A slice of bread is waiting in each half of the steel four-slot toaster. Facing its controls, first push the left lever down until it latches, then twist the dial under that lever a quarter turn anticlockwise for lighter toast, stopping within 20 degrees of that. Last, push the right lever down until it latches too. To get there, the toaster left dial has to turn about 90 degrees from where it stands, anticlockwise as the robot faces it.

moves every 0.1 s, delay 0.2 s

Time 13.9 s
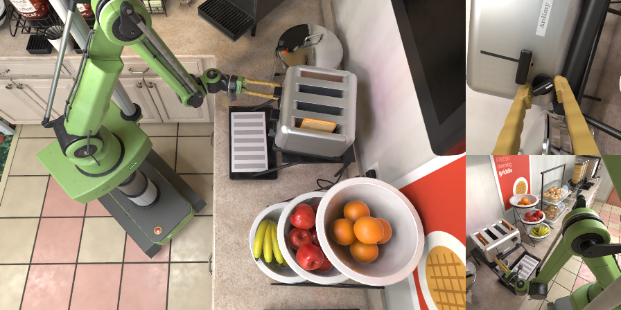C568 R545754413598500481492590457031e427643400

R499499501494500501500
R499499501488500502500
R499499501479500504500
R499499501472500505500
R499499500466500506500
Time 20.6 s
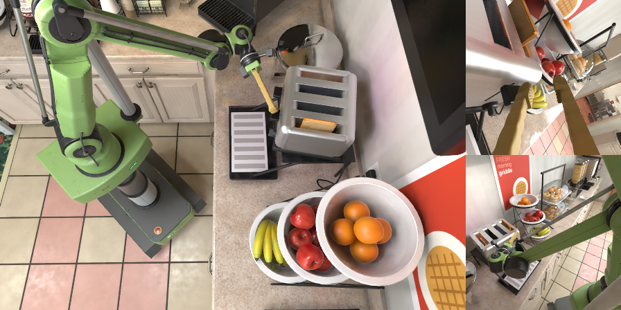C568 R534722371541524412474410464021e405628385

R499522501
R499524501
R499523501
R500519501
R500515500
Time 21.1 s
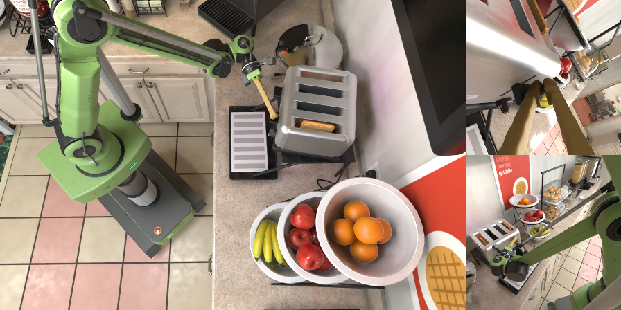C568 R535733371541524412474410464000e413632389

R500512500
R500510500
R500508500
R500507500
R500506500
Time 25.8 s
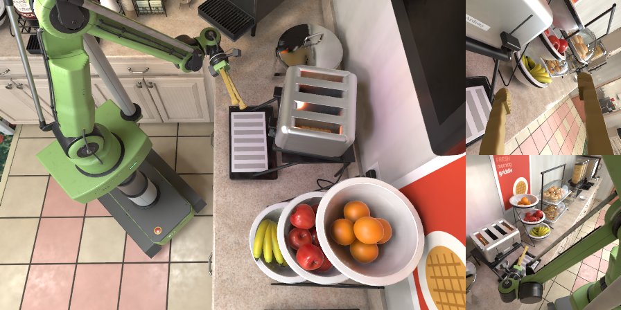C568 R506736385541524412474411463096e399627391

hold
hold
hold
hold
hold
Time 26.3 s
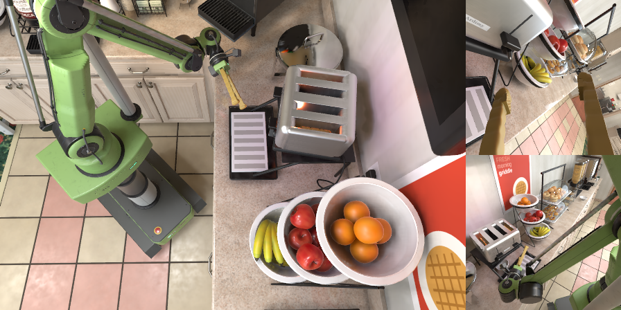C568 R506736385541524412474411463096e399627391

done
